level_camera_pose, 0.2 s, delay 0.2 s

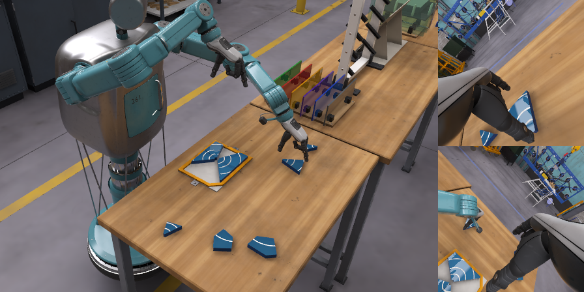R 51 656 1197, 0 100 0, 87 0 -49, 72, tips 15 -12 123, 15 106 124, 6 44 75. L 300 964 1210, 0 100 -1, -85 0 52, 63, tips 15 6 125, 15 -99 126, 6 -44 74. Base. Camera 1028, 2 61 79, 100 -3 0
R513664549500600500587500451072t500500500i500500500m500500500 L575741552500600499415500552063t500500500i500500500m500500500 B500500500

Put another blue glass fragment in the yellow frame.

Rm500500499 L575741552500600500415500552063i501500500 B500500499
